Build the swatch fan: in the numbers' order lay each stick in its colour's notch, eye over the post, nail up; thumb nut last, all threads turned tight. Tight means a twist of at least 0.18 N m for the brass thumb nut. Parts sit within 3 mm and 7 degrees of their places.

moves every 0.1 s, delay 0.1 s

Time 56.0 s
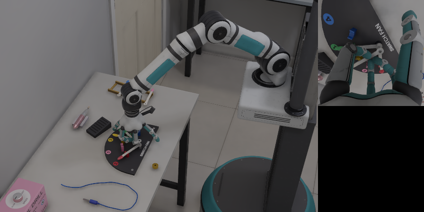C541 R475864616500600500466500406008t500488634i598468641m507510633r493510634l403469641e555744646

hold
hold
hold
R501502501
R502506501
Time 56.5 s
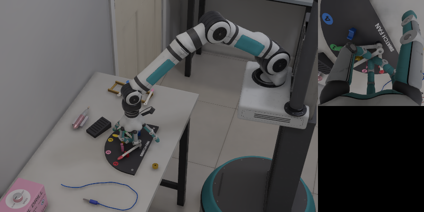C541 R475864616499600500466500406008t500488634i598468641m507510633r493510634l403469641e555744646

R501508501
R501507501
hold
R501500501
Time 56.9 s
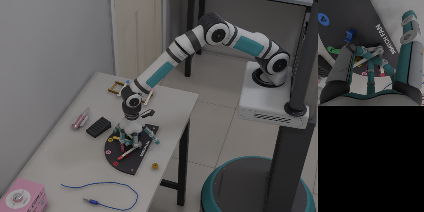C541 R475867616500600500466500406008t500488634i598468641m507510633r493510634l403469641e554745645

hold
hold
Rt500503497m499497498r500499499
Rt500499500m500499500r500499500
Rm500501500r500501500
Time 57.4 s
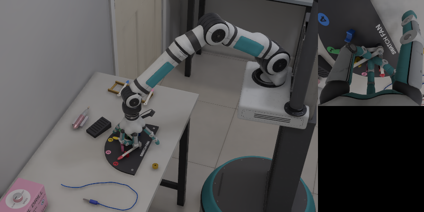C541 R475867616500600500466500406008t500488633i598468641m507510633r493510634l403469641e554746645

Rm501501500r499501500
Rt500498500i504499497m501502500r499502500l496499497
Rt500495499i509497493m503504499r497504499l490497493
R501493500t500496499i511497492l489496492
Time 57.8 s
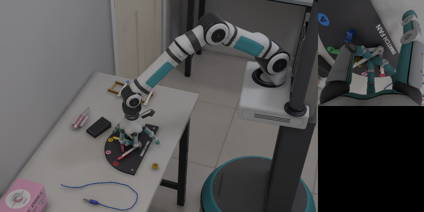C541 R475867616500600500466500406011t500486633i600467639m508511634r492511634l401468639e554746645

R501486501i509498493l490496492
R501479502500501501500i506498495r500501499l494498495
R501475506500502502500i504499496l496499496
R499471518498508505500
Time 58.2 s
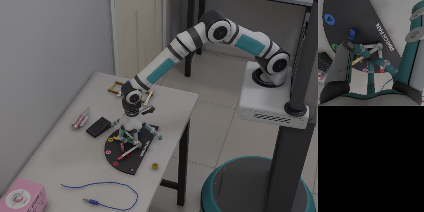C541 R475861617499600500465499406018t500483633i610464631m510514633r490514633l389464631e555743646

R497469531496514509500i502499498
R494472542494519513500i501500500l499499499
R494478548493523515500
R493485551493524515500i500500501
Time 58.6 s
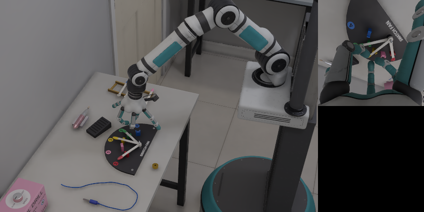C541 R472850630483598495446487417018t500483633i613463629m510514633r490514632l388464629e563732654

R493489552493524515500
R492492552494524512500
R492494553494525509500i501499499
R491496553494525505500i502499498
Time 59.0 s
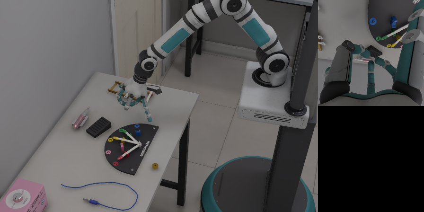C541 R468845655461592496423465447018t500483633i611464631m510514633r490514632l388463629e571724666

R492498553494524501500
R491500553494524496500i501500499
R490503553495524492500
R490506552495524488500
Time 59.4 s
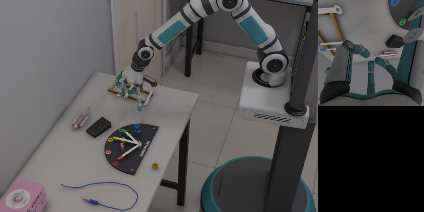C541 R464846678465594502408466481018t500483633i613463629m510514633r490514632l388463629e567726673

R490509552495524485500
R490513551495524483500
R490517549495524483500
R492522542496520486500
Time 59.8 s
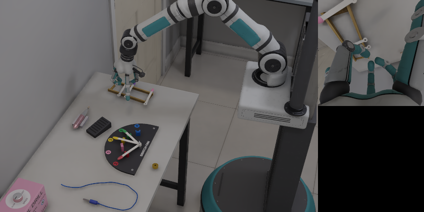C541 R460851697486599502402486512018t500483633i613463629m510514633r490514632l388463629e558735680

R494526534498516490500
R497523520499510494500
R499517509
R501508503
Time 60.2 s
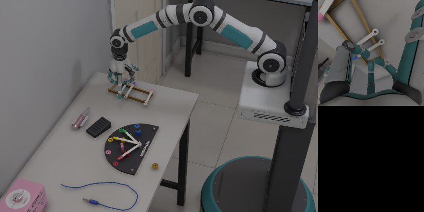C541 R458861709500600500405500533018t500483633i613463629m510514633r490514632l388463629e548751688

R501502501
hold
hold
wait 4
R501505500500501500500
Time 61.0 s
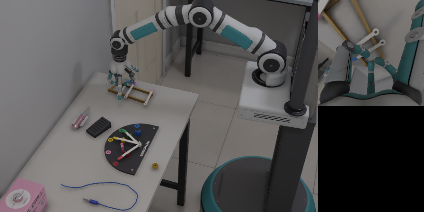C541 R458862709500600500405500532018t500483633i613463629m510514633r490514632l388463629e547753688

R501511500
R501515500
R501515501
R501513501
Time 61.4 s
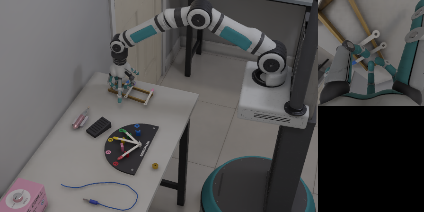C541 R458868709500600500406500533018t500483633i613463629m510514633r490514632l388463629e545756689

R502510500
R501505500
hold
hold
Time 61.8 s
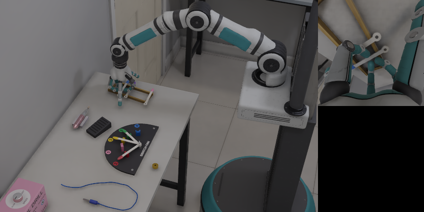C541 R458871709500600500406500533018t500483633i613463629m510514633r490514632l388463629e544757689

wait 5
R501498501
hold
hold
R501499500
hold
hold
hold
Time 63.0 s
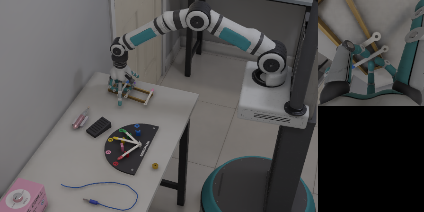C541 R458871709500600500406500533018t500483633i613463629m510514633r490514632l388463629e544757689

hold
Rt500503500m498497500r502497500
Rt500505500m497496500r502496500
Rt500505500m497496500r502496500
Rt500505500m497496500r503496500
Rt500505500m497496500r503496500
